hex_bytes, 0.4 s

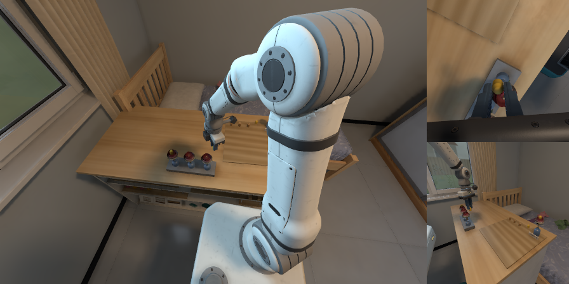R 3 569 414, 1 100 0, 44 0 -90, 17. Base. Camera 757, 0 79 61, 100 0 0

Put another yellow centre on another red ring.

3F06837F1800800800FEE800800800
